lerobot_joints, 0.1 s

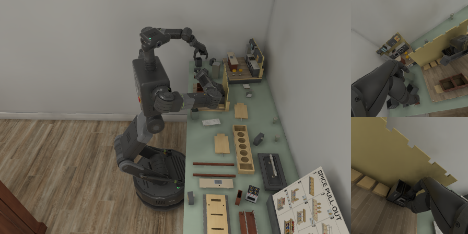R joints 73 -6 -95 78 30 -97 111, 495 95 880, 14 -2 -99, 90 -42 14, 3, tips 15 36 125, 23 51 126, 6 56 125, -10 43 56, -22 42 51. L joints 103 79 -91 119 78 -67 33, 438 334 1070, 0 0 -100, -99 17 0, 48, tips 15 -3 124, 15 -90 125, 6 -44 74, -10 -40 66, -21 -39 59. Torso joints 323. Base. Camera -201 -1276 2124, 18 70 -69, 96 -29 -3
{"right_j1.pos": 72.7, "right_j2.pos": -5.6, "right_j3.pos": -94.7, "right_j4.pos": 77.9, "right_j5.pos": 29.7, "right_j6.pos": -97.4, "right_j7.pos": 110.5, "right_grip.pos": 3, "right_thumb_x.pos": 14.6, "right_thumb_y.pos": 35.7, "right_thumb_z.pos": 124.6, "right_index_x.pos": 23.0, "right_index_y.pos": 51.4, "right_index_z.pos": 126.0, "right_middle_x.pos": 6.1, "right_middle_y.pos": 56.3, "right_middle_z.pos": 125.2, "right_ring_x.pos": -10.0, "right_ring_y.pos": 43.4, "right_ring_z.pos": 55.6, "right_little_x.pos": -21.9, "right_little_y.pos": 41.8, "right_little_z.pos": 51.0, "left_j1.pos": 103.1, "left_j2.pos": 79.1, "left_j3.pos": -90.9, "left_j4.pos": 118.7, "left_j5.pos": 77.9, "left_j6.pos": -66.6, "left_j7.pos": 32.9, "left_grip.pos": 50, "left_thumb_x.pos": 14.8, "left_thumb_y.pos": -3.5, "left_thumb_z.pos": 124.4, "left_index_x.pos": 14.8, "left_index_y.pos": -89.9, "left_index_z.pos": 125.4, "left_middle_x.pos": 6.3, "left_middle_y.pos": -43.6, "left_middle_z.pos": 74.1, "left_ring_x.pos": -9.8, "left_ring_y.pos": -40.1, "left_ring_z.pos": 66.3, "left_little_x.pos": -21.5, "left_little_y.pos": -38.9, "left_little_z.pos": 59.4, "t1.pos": 323.2, "forward.pos": 0.0, "left.pos": 0.0, "turn_left.pos": 0.0}

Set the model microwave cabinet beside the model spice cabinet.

{"right_j1.pos": 74.8, "right_j2.pos": -5.2, "right_j3.pos": -92.3, "right_j4.pos": 80.0, "right_j5.pos": 31.1, "right_j6.pos": -100.1, "right_j7.pos": 109.2, "right_grip.pos": 10, "right_thumb_x.pos": 15.6, "right_thumb_y.pos": 35.7, "right_thumb_z.pos": 123.6, "right_index_x.pos": 24.0, "right_index_y.pos": 59.4, "right_index_z.pos": 125.0, "right_middle_x.pos": 6.1, "right_middle_y.pos": 56.3, "right_middle_z.pos": 124.2, "right_ring_x.pos": -10.0, "right_ring_y.pos": 42.4, "right_ring_z.pos": 57.6, "right_little_x.pos": -21.2, "right_little_y.pos": 40.9, "right_little_z.pos": 51.7, "left_j1.pos": 103.1, "left_j2.pos": 79.1, "left_j3.pos": -90.9, "left_j4.pos": 118.7, "left_j5.pos": 77.9, "left_j6.pos": -66.6, "left_j7.pos": 32.9, "left_grip.pos": 50, "left_thumb_x.pos": 15.2, "left_thumb_y.pos": -3.2, "left_thumb_z.pos": 124.4, "left_index_x.pos": 14.9, "left_index_y.pos": -90.1, "left_index_z.pos": 125.4, "left_middle_x.pos": 6.3, "left_middle_y.pos": -43.3, "left_middle_z.pos": 73.5, "left_ring_x.pos": -9.8, "left_ring_y.pos": -40.2, "left_ring_z.pos": 66.3, "left_little_x.pos": -21.3, "left_little_y.pos": -38.9, "left_little_z.pos": 59.5, "t1.pos": 323.3, "forward.pos": -0.1, "left.pos": 0.1, "turn_left.pos": 0.0}
